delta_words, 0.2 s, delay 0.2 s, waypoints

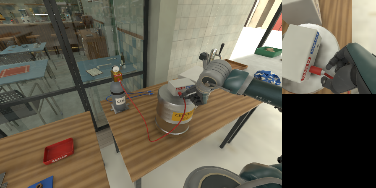R 213 354 465, -54 72 43, 84 48 26, 8, tips 15 31 124, 15 64 125, 6 43 74, -10 40 66, -21 39 60. Base. Head -44 36. Camera 667, 0 59 81, 100 0 0

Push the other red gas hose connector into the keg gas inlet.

R right 0 close 7t500506500i501493500m500500500r500500500l500500500 B500500500
